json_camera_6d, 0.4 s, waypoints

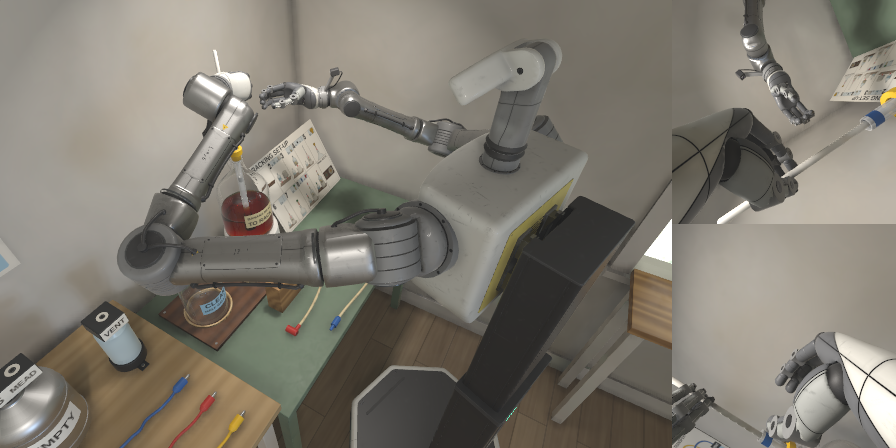R -190 -353 1153, -71 48 -52, -71 -48 51, 37, tips 14 24 134, 25 77 136, 6 78 136, -11 78 132. L -287 -346 1020, -57 -37 74, -82 27 -50, 4, tips 17 -39 134, 26 -61 136, 6 -58 134, -12 -55 129. Base. Camera 1107, 0 -73 -69
{"right": {"position": [-0.190, -0.353, 1.153], "rotation": [0.002, -0.730, -0.684, -0.708, -0.484, 0.515], "gripper": 0.037, "thumb": [0.014, 0.024, 0.134], "index": [0.025, 0.077, 0.136], "middle": [0.006, 0.078, 0.136], "ring": [-0.011, 0.078, 0.132]}, "left": {"position": [-0.287, -0.346, 1.020], "rotation": [0.016, 0.890, 0.455, -0.824, 0.269, -0.498], "gripper": 0.004, "thumb": [0.017, -0.039, 0.134], "index": [0.026, -0.061, 0.136], "middle": [0.006, -0.058, 0.134], "ring": [-0.012, -0.055, 0.129]}, "base": [0.000, 0.000, 0.000]}

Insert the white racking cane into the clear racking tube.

{"right": {"position": [-0.213, -0.354, 1.118], "rotation": [0.002, -0.729, -0.684, -0.708, -0.484, 0.514], "gripper": 0.037, "thumb": [0.014, 0.023, 0.134], "index": [0.025, 0.077, 0.136], "middle": [0.006, 0.078, 0.136], "ring": [-0.011, 0.078, 0.132]}, "left": {"position": [-0.288, -0.288, 1.073], "rotation": [0.015, 0.891, 0.454, -0.824, 0.269, -0.499], "gripper": 0.000, "thumb": [0.020, -0.056, 0.128], "index": [0.024, -0.053, 0.133], "middle": [0.006, -0.054, 0.132], "ring": [-0.011, -0.051, 0.127]}, "base": [0.000, 0.000, 0.000]}
